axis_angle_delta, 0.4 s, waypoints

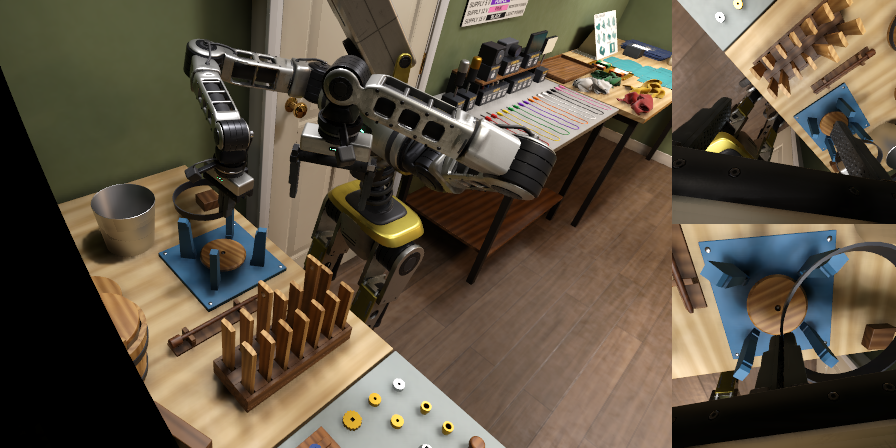R 403 -73 173, 2 -11 -99, 24 -96 11, 3. L 360 220 392, 0 0 -100, 71 -71 0, 110. Base. Camera 812 711 864, -55 -56 -62, -78 61 14

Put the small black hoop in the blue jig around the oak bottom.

right position: -1.4 6.3 -0.9; rotation: 0.13 -0.03 0.99 2.0; gripper: 0.0
left position: 0.0 0.0 0.0
base: 0.0 0.0 0.0
